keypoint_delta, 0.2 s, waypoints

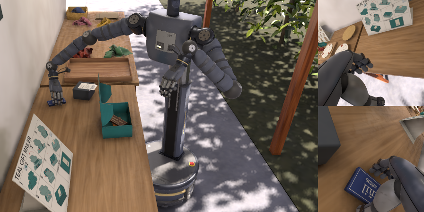R -608 1043 1688, -11 99 -6, 50 0 -86, 77, tips 15 1 125, 21 93 125, 4 92 126, -13 93 121, -27 94 107. L 83 697 1258, 0 100 0, 71 0 71, 68, tips 15 -5 125, 21 -88 126, 4 -88 126, -13 -89 122, -27 -90 108. Base. Camera 1062, 3 53 85, 100 -5 0

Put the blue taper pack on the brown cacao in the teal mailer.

R501506500502499497497500504t500500500i500499500m500500500r500500500l500500500 L501499501503501503497501496t500500500i500500500m500500500r500500500l500500500 B500500500
